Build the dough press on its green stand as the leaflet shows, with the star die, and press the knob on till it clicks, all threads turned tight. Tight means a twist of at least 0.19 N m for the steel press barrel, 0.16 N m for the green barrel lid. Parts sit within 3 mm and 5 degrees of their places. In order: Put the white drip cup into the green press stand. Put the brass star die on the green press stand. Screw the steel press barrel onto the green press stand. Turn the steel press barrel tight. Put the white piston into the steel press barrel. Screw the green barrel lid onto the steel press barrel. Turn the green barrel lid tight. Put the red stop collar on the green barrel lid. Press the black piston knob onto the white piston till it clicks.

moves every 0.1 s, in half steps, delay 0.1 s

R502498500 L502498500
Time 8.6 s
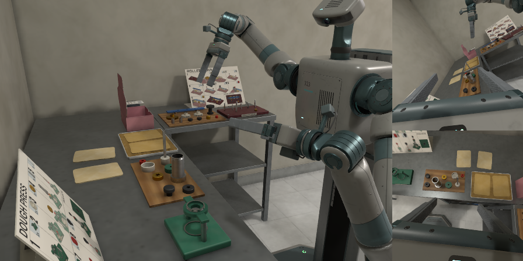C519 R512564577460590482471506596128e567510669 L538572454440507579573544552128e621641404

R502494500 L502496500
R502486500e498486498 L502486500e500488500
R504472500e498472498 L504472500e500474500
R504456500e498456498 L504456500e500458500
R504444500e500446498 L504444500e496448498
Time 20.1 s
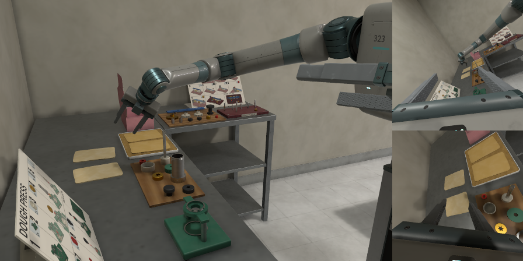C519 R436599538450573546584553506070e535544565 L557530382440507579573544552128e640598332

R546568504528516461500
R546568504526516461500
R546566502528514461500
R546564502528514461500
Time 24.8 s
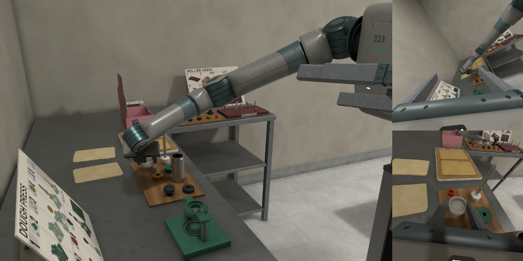C519 R454634540496567574600496509055e526559531 L557529383440507579574544552128e640598332

R523450389479460485500
R525456379477458485500
R528456377477456487500
R531456379478456489500
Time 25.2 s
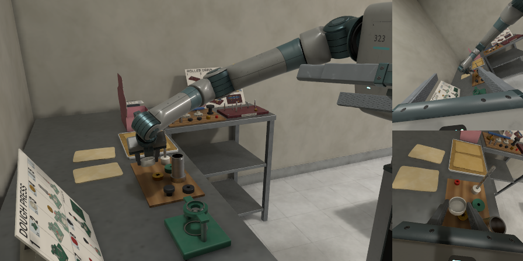C519 R457627523486575564595491530055e526556537 L557530382440507579573544552128e640598332

R539456382480454489500
R547458386482454491500
R555458390482452493500
R563460395484452495500
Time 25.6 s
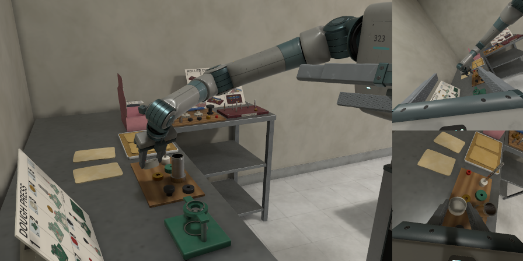C519 R464620502474584548581492558055e526553541 L557530382440507579574544552128e640598332

R571460399486452499500e501488516
R580462404488452501500
R586464410490452504500
R592466414492450504500
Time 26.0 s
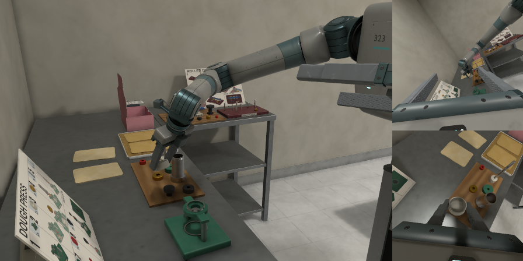C519 R476613485462586533562498578055e527551544 L557530382440507579574544552128e640598332

R596466418492450506500
R598466420492450506500
R600468422492452508500
R598472424494452508500
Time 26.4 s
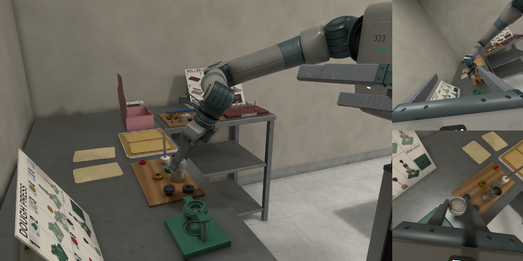C519 R492608472451586517537503593055e527551545 L557530382440507579574544552128e640598332

R593478428494452510500
R585488432495454512500
R579502437495454512500
R569516443497454514500
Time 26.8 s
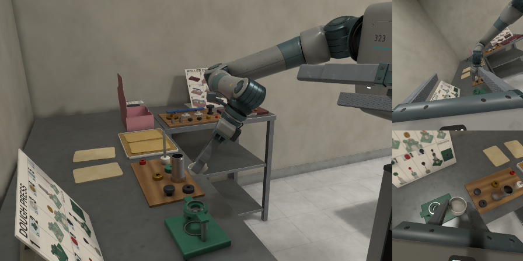C519 R506606460443582500511508599055e527554543 L557530382440507579573544552128e640598332

R560530451497454516500
R552542456497454520500
R544556464499454522500
R533570469499456524500
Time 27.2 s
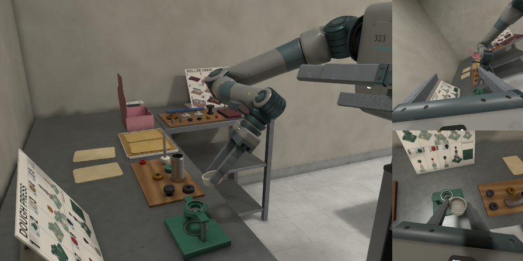C519 R515612452437576483484508598055e530559543 L557530382440507579574544552128e640598332

R525582477501458524500
R515592483501458526500
R510592490501462524500
R506584494501468522500
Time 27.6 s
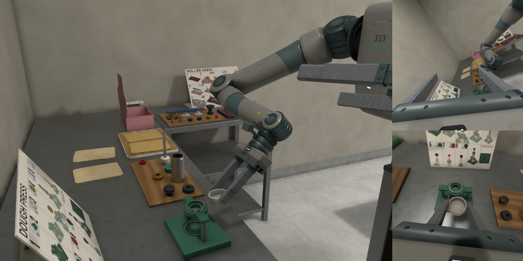C519 R518627448433567468460503592055e535566548 L557530382440507579573544552128e640598332

R506564498499476516500
R502536500500486510500
R502514500
hold
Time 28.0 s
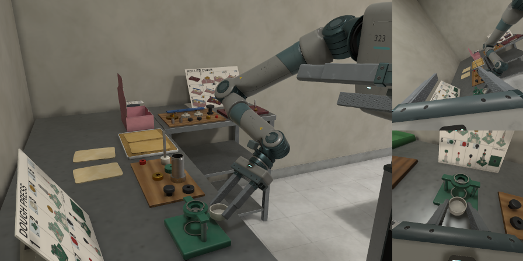C519 R518635448432562461450500587055e539569551 L557530382440507579573544552128e640598332

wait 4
R500498502
hold
R498498502
hold
hold
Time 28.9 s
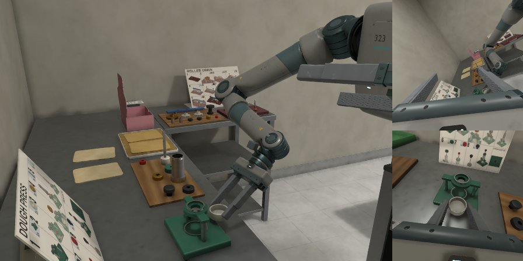C519 R518635448432562461450500587055e538569551 L557530382440507579573544552128e640598332

hold
R486502493
R469508485e485492481
R447512472
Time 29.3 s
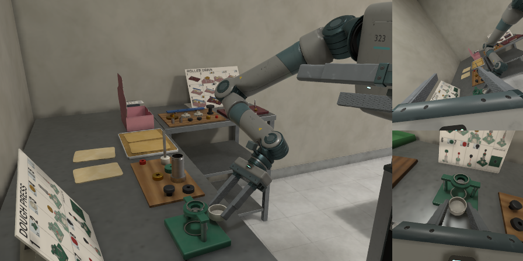C519 R516635447431562461451500587055e538568550 L557530382440507579573544552128e640598332

R438512465
R438508465
R445504470
R457502476
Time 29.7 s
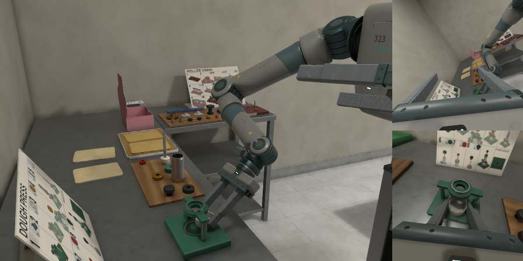C519 R505637441432562461451500587055e534567545 L557530382440507579574544552128e640598332

R467504482
R478506489
R490508494
hold
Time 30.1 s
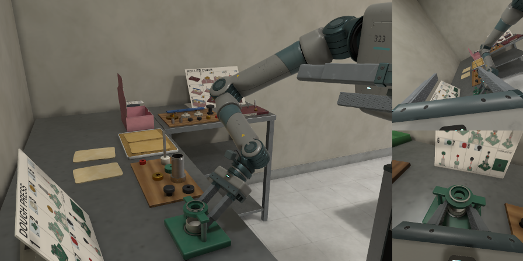C519 R501639439432562461450500587055e533566543 L557530382440507579573544552128e640598332

hold
R502500502
hold
R502500502500500500495
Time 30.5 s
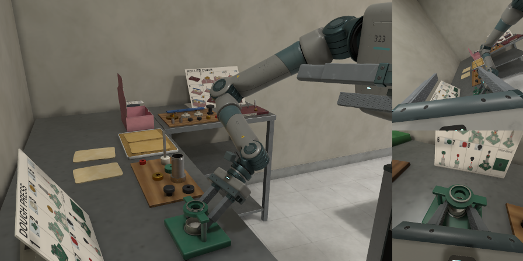C519 R501639439432562461450500587054e533567543 L557530382440507579573544552128e640598332

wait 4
R502500502500500500512
hold
hold
hold
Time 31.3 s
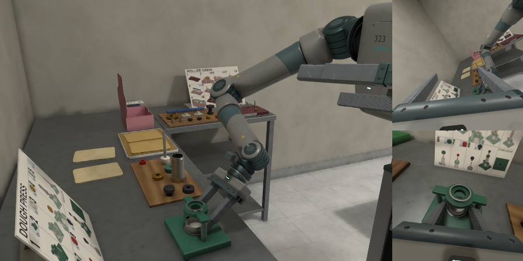C519 R501640439432562461450500587066e534567543 L557530382440507579573544552128e640598332

R510494504
R525486515
R547470526
R564448537500502500500
R562420537500504496500
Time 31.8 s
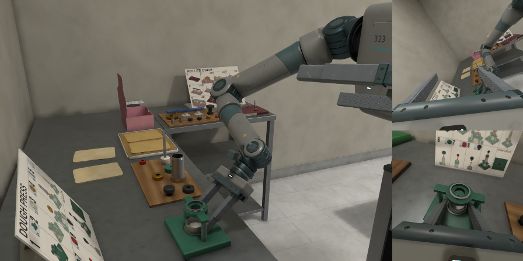C519 R505637441432562461450500587066e535566547 L557530382440507579574544552128e640598332

R543396534500508490500e485450521
R518392545501512484500
R499410574503516480500
R485440603503518478500
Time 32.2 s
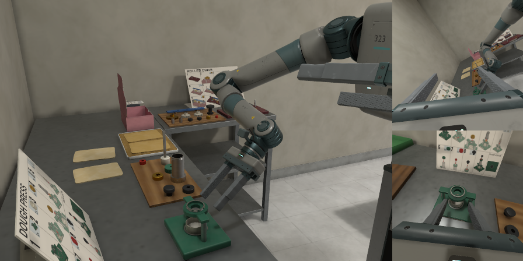C519 R512621448434566464455503589066e533557553 L557530382440507579573544552128e640598332

R474462623503518480500
R462476628503518482500
R448484628503518482500
R436486623505518484500
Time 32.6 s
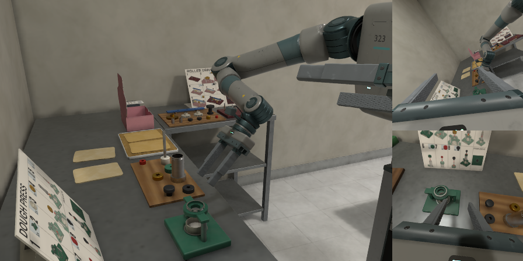C519 R507615468438574472464506593066e539545570 L557530382440507579573544552128e640598332

R429486617505520484500
R423484613505520484500
R419484610505520484500
R417484608505518484500
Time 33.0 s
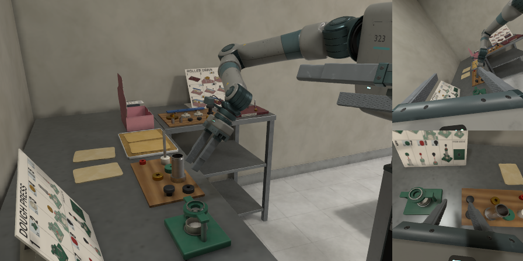C519 R495613487443580481475506597066e546535582 L557530382440507579573544552128e640598332

R415486608503518484500e523454531
R417492606505520484500
R417502606505522484500
R421522605507524482500
